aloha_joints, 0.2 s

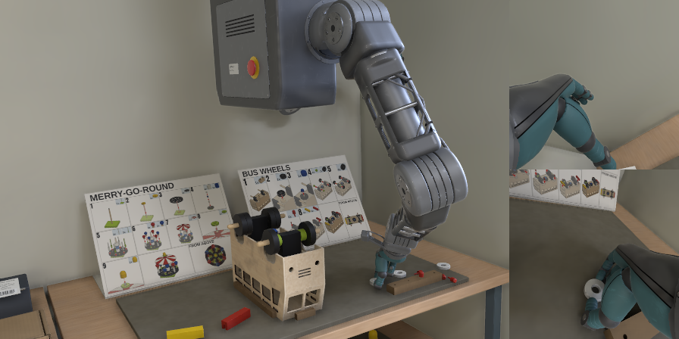R joints 0 37 -62 95 35 -25 1, 239 -53 8, -20 17 -97, 65 76 0, 19, tips 17 23 106, 17 70 107, 6 44 67, -10 41 59. L joints 49 34 -27 125 40 -115 44, 495 190 552, 0 0 -100, -100 0 0, 96, tips 15 12 123, 21 -106 124, 4 -106 125, -13 -107 122. Torso joints 581. Base. Camera -603 -1075 589, 43 88 -19, 89 -45 -6
[0.861, 0.594, -0.468, 2.188, 0.701, -2.008, 0.767, 1.00, 0.015, 0.012, 0.123, 0.021, -0.106, 0.124, 0.004, -0.106, 0.125, -0.013, -0.107, 0.122, -0.002, 0.650, -1.077, 1.663, 0.609, -0.429, 0.018, 0.19, 0.017, 0.023, 0.106, 0.017, 0.070, 0.107, 0.006, 0.044, 0.067, -0.010, 0.041, 0.059, 0.581, 0.000, 0.000, 0.000]

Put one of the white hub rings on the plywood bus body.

[0.861, 0.594, -0.468, 2.188, 0.701, -2.008, 0.768, 1.00, 0.015, 0.012, 0.123, 0.021, -0.106, 0.124, 0.004, -0.106, 0.125, -0.013, -0.107, 0.122, -0.040, 0.686, -1.036, 1.781, 0.553, -0.497, 0.062, 0.16, 0.017, 0.025, 0.106, 0.018, 0.067, 0.106, 0.006, 0.044, 0.066, -0.010, 0.041, 0.059, 0.581, 0.000, 0.000, 0.000]
